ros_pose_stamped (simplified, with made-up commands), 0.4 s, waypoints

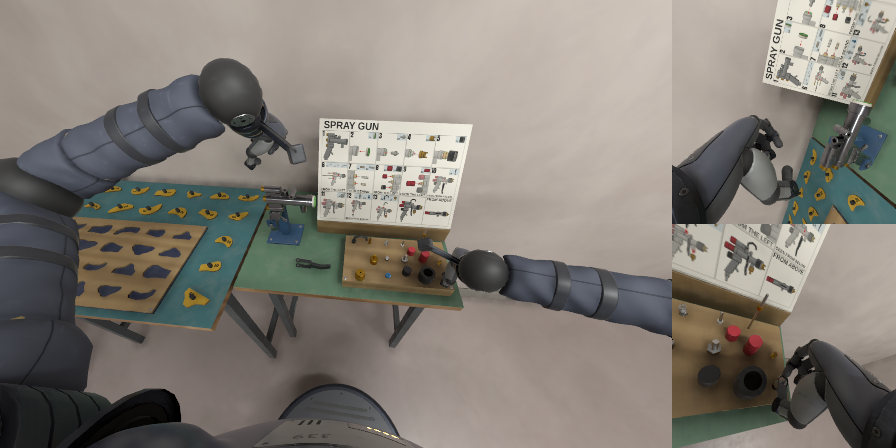R 461 -246 859, 1 3 -100, 88 -47 0, 5, tips 18 31 107, 18 60 108, 6 43 67, -9 40 59, -21 40 54. L 549 226 1122, 17 50 -85, -94 33 0, 18, tips 17 -24 106, 17 -70 107, 6 -43 75, -10 -40 66, -22 -39 60. Base. Camera 129 10 1394, 67 8 -74, 12 -99 0
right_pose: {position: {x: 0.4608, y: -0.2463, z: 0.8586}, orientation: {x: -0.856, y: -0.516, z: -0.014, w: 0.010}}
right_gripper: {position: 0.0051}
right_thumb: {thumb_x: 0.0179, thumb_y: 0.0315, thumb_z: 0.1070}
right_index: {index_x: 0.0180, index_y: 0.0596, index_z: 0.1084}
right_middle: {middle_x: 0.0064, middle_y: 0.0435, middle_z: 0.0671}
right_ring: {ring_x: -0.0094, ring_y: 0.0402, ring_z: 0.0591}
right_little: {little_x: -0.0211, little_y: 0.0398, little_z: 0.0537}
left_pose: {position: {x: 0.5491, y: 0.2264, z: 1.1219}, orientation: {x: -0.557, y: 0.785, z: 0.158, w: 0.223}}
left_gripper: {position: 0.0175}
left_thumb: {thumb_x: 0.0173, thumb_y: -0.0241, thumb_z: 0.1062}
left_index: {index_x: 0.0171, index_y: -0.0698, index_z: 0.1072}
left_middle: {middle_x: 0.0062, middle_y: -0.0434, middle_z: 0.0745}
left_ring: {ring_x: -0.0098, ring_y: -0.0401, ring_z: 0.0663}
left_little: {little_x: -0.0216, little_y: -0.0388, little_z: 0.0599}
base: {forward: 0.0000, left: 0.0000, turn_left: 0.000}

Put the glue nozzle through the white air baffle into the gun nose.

right_pose: {position: {x: 0.4818, y: -0.1990, z: 0.9159}, orientation: {x: -0.817, y: -0.542, z: -0.154, w: 0.125}}
right_gripper: {position: 0.0000}
right_thumb: {thumb_x: 0.0178, thumb_y: 0.0366, thumb_z: 0.1041}
right_index: {index_x: 0.0192, index_y: 0.0524, index_z: 0.1046}
right_middle: {middle_x: 0.0064, middle_y: 0.0435, middle_z: 0.0636}
right_ring: {ring_x: -0.0103, ring_y: 0.0415, ring_z: 0.0569}
right_little: {little_x: -0.0212, little_y: 0.0410, little_z: 0.0514}
left_pose: {position: {x: 0.5485, y: 0.2263, z: 1.1223}, orientation: {x: -0.557, y: 0.785, z: 0.158, w: 0.223}}
left_gripper: {position: 0.0172}
left_thumb: {thumb_x: 0.0172, thumb_y: -0.0239, thumb_z: 0.1063}
left_index: {index_x: 0.0171, index_y: -0.0699, index_z: 0.1073}
left_middle: {middle_x: 0.0061, middle_y: -0.0434, middle_z: 0.0746}
left_ring: {ring_x: -0.0099, ring_y: -0.0401, ring_z: 0.0665}
left_little: {little_x: -0.0214, little_y: -0.0388, little_z: 0.0600}
base: {forward: 0.0000, left: 0.0000, turn_left: 0.001}
